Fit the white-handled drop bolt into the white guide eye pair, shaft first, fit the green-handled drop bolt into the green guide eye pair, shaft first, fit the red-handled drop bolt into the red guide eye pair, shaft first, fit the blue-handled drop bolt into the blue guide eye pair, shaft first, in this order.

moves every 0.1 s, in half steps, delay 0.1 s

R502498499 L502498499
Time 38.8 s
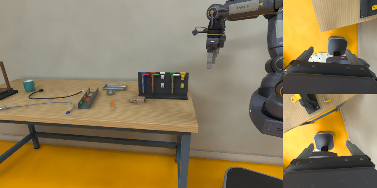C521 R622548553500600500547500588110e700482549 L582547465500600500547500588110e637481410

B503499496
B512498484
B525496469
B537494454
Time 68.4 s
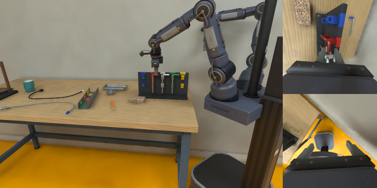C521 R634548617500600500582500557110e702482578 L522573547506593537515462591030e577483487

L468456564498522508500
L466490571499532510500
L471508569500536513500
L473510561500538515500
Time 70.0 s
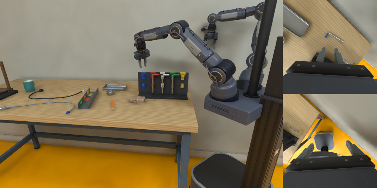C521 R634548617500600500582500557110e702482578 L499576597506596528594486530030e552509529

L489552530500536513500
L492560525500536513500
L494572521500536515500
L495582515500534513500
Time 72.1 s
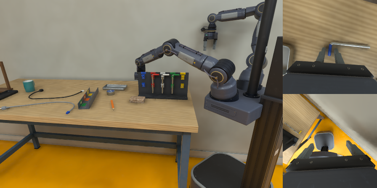C521 R634548617500600500582500557110e702482578 L496620609501597526600500497030e546532541

hold
L502498499500500500470
hold
hold
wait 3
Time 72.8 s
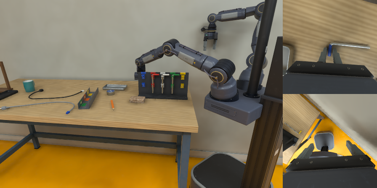C521 R634548617500600500582500557110e702482578 L496620609501597526600500497013e546532541

hold
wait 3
L501474498
L501444496
L502412492
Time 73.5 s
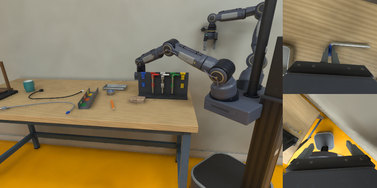C521 R634548617500600500582500557110e702482578 L496618609501597526600500497009e546531540

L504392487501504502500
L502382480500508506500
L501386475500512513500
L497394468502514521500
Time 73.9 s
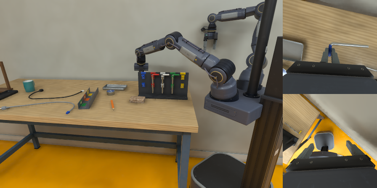C521 R634548617500600500582500557110e702482578 L496598606499596526600503494009e549520536

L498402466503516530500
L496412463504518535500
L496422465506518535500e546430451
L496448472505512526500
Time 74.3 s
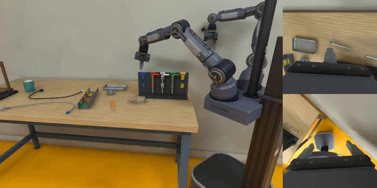C521 R634548617500600500582500557110e702482578 L495575599481593530595526482000e559500523

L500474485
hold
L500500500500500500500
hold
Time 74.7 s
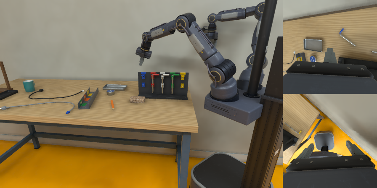C521 R634548617500600500582500557110e702482578 L495571596474591533592534479000e562497521

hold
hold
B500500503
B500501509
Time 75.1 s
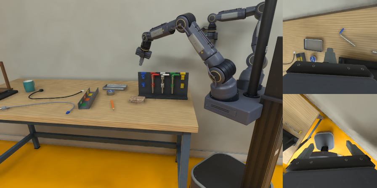C521 R634548617500600500582500557110e702482578 L495571596474591533592534479000e561497521

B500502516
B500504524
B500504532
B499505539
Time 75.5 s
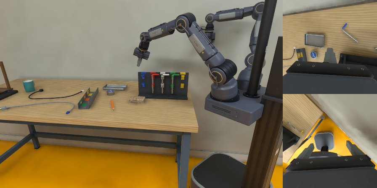C521 R626548615500600500578500563110e696482580 L488571584471591531593534485000e560497514

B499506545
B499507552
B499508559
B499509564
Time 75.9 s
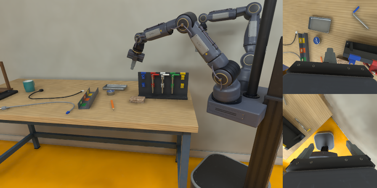C521 R609548607500600500568500574110e683482583 L477571557467591526594534499000e558497497

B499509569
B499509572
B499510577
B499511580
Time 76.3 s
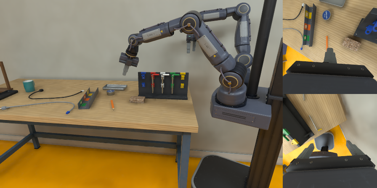C521 R586548591500600500551500586110e664482584 L468571515463591519592534519000e560497474

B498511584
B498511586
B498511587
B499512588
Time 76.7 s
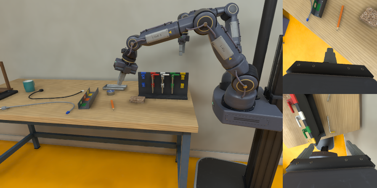C521 R567548571500600500531500595110e648482581 L468571471459591511586534538000e566497454

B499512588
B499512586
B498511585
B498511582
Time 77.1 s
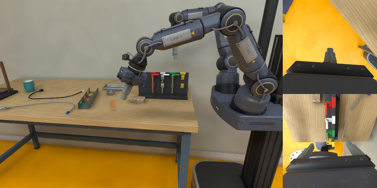C521 R551548542500600500506500600110e626482572 L480571420458591500574534558000e579497428

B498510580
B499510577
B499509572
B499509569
